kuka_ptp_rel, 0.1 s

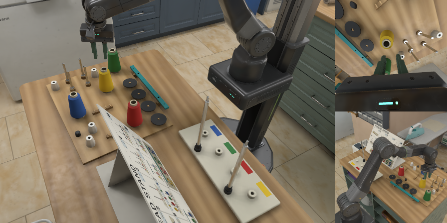R joints 13 46 59 -3 74 -74, 643 -212 156, 0 -6 -100, 88 -47 3, 26. Torso joints 464. Base. Camera 902 659 764, -38 -58 -72, -86 52 4

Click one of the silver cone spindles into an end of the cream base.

PTP_REL {A1 0.91, A2 2.96, A3 -5.30, A4 1.17, A5 2.32, A6 -0.67}
